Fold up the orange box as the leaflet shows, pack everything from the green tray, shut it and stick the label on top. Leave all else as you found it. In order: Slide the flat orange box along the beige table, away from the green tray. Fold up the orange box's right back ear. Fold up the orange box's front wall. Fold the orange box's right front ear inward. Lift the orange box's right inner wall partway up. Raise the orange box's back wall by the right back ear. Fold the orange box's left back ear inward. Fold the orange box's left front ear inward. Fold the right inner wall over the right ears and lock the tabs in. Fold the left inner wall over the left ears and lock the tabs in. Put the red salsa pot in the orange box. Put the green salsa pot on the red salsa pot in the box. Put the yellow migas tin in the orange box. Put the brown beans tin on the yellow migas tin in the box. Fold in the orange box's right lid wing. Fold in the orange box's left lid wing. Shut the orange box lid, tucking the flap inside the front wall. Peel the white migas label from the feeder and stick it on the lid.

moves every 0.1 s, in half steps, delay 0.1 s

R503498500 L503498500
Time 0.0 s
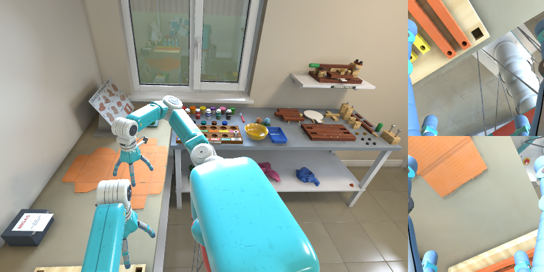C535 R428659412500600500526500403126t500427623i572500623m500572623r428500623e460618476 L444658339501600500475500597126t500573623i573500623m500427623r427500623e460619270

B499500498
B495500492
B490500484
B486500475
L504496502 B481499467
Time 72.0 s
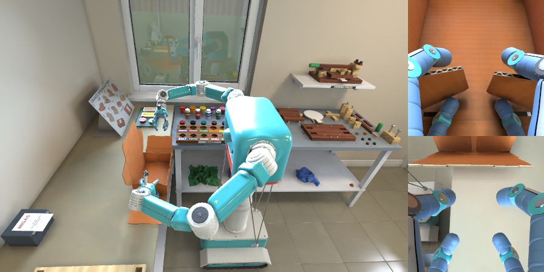C535 R435686534503565424428554543055t500466623i534500623m500534623r466500623e499647605 L438707434501557582569440541062t500540624i539500623m500465623r462500623e500661358

hold
Lm500477500
Lt500500501
hold
R499500496 L503524495
Lm500477500
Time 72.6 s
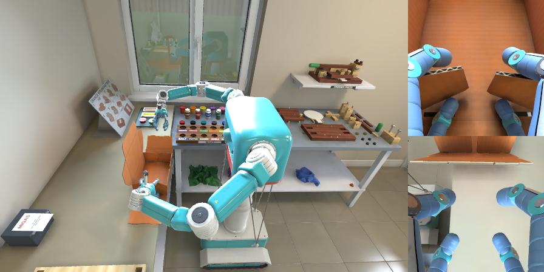C535 R435686534503564423428554542055t500466623i534500623m500534623r466500623e499648605 L438707434501557582569440541063t500541623i539500623m500464623r462500623e500661359

hold
Lr474500498
hold
R498512501502500499500
R502550506507502499500 Li498500499
R505580506510502500500
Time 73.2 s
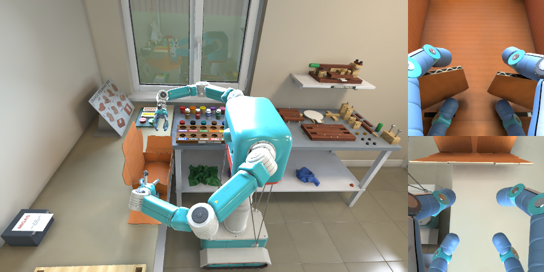C535 R435687534503564423428554543055t500466623i534500623m500534623r466500623e499648605 L438707434501557582569440541063t500541624i539500623m500464623r461500622e500661359

R505582496511502501500
R504568479508502501500e490518487 Lr475500499
R503540452e482512481 Lt500499499i498500500
R501514430
R501496420497500500500
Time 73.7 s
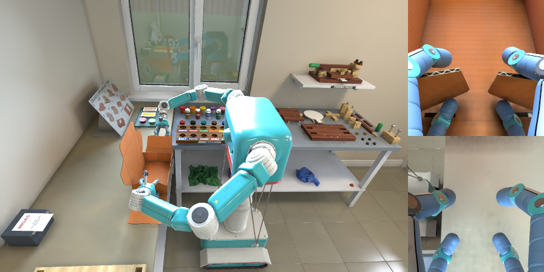C535 R437706528502570428428551547055t500466623i534500623m500534623r466500623e496654601 L438707434501557582569440540064t500540623i538500623m500463623r461500622e500661358

R499482422490500500500 Li498500501m500479501
R500472429483500498500 Lr476500499
R499466434482500499500
R500468439487502500500 Li498500500
R500472442 Lt500500501r476500500
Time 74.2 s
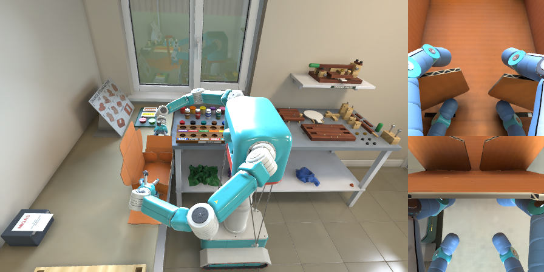C535 R437701510502562421428556542055t500466623i534500623m500534623r466500623e492657596 L438707434501557582569440540063t500540623i539500623m500463623r461500622e500661358

R499480444502500499500 Lm500480501
R499486447506500501500 L505524493499500498500i497500500r477500500
R500492454506500501500 Lt500499500
R500496462506500501500
R500500472507500499500t500499501
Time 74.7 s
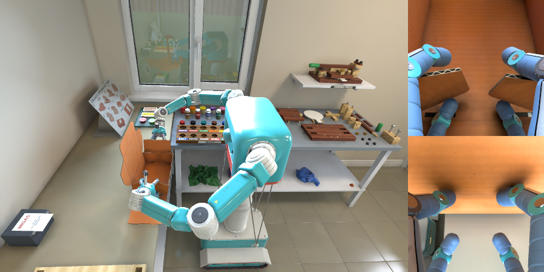C535 R437696495502562422428556542054t500466623i534500623m500534623r466500623e487655589 L437707434501557582569440541064t500540624i539500623m500463623r461500623e500661358

R501504479508500501500 Lm500481501
R499508483510500500500 Lr478500500
R500514487513500500500
R500518490514500499500
R501522492514500499500i501500501 Lm500482501
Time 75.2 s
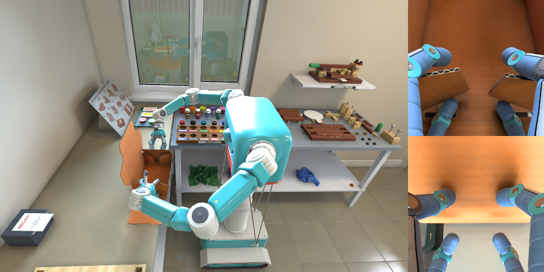C535 R437696491501568427428552546055t500466623i534500623m500534623r466500623e484652585 L438707434501557582569440541064t500540623i539500623m500463623r460500623e500661358

R501526492517500499500 Lr479500500
R503526490522500498500
R501524489529500498500 L503526495i497500499m500483500
R502526483536500497500t500501500i500500502
R502532480545498495500e469458435
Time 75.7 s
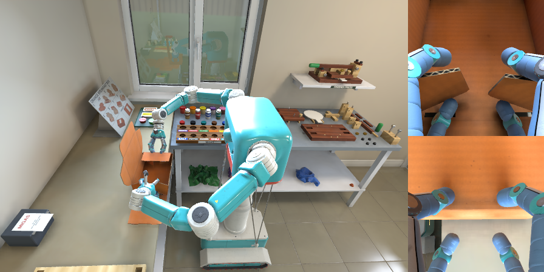C535 R437697490500578437428543554056t500464624i534500622m500534623r466500623e480647581 L438707434501557582569440541064t500540623i539500623m500463623r461500623e500661359

R504538479550498496500t500503500i500500502m500497500r502500500 Lm500484501r480500500
R505546481553500496500t500507499i495500501m500492498r508500499 Li498500500
R505552483553500496500t500511498i489500499m500486496r514500497
R506562485550500496500t500512498i486500498m500485495r515500496 Lm500485501
R505570491548500496500t500509499i490500499m500492497r509500497
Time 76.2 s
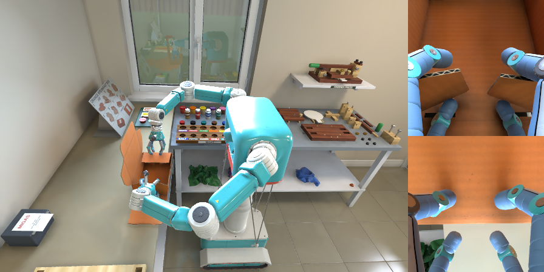C535 R437696486499596472428519566042t500469620i529500619m500525621r475500621e473632560 L438707434501557582570441541064t500540623i537500623m500463623r461500623e500661359

R493504501497500500500t500506501i494500501m500496499r504500499 L493504498500500500500i499500501m500486501
Li500500501r481500500
Rt500505501i494500501m500494499r505500499
Rt500505500i495500500m500495500r504500499 Lm500492500r487500500
Rm500495499 Lm500493500r488500500
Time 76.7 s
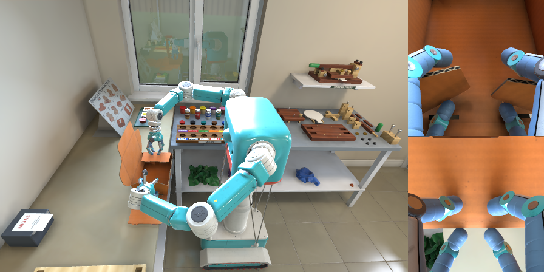C535 R436695485500596472428519566033t500474621i523500620m500521620r479500620e473633562 L437706434501557582570441541068t500540623i538500624m500458624r455500623e500661359

Rt500502500i500500501m500498500r501500500 Lm500495500r490500500
Rt500501500i504500501m500501500r499500500 L502514496t500498500m500501500r500500501
Rt500499501i506500502m500503501r497500501 L503520498m500503499r504500500
Rt500498501i507500502m500504501r496500501 L503524498m500503499r505500500
Ri507500502m500504501r496500501 L502526499502500499500t500498499i497500499r501500500
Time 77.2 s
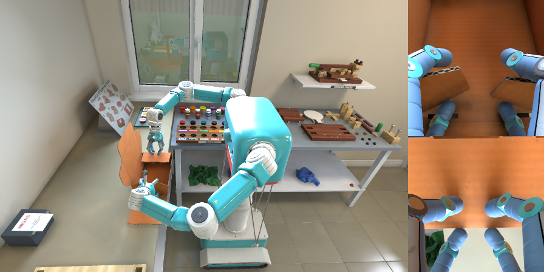C535 R436695485499596473428519567034t500475621i522500620m500522621r477500621e473632561 L437706434501557582570441541064t500538623i538500624m500461623r459500623e500661359

Rt500492501i509500502m500508501r492500501 L503526500t500500499i499500500m500500501r502500501
Rt500492502m500508501r493500501 L504526502i499500499
Ri507500502r494500501 L504528502500498497500t500501500
Ri507500502 L505528503m500497502
Li497500500m500496502r497500501
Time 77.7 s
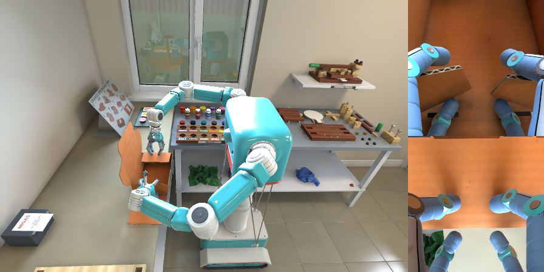C535 R436695485499596473428518567046t500472621i527500621m500531622r469500622e473632561 L437707434500557582570441541061t500539623i540500623m500465622r465500622e500661359

L507528502m500495502
Rt500495502 Lt500499500i496500500m500494502r495500501
Rm500501501 Lt500498501m500493502r495500502
Rr499500500 Li495500500m500492502r494500502
R500508503m500501500 Lr493500502
R499506506 Li495500500m500491502
R501504507i503500501 Lm500490503r492500502
R501502507 Li494500501m500489503r491500502
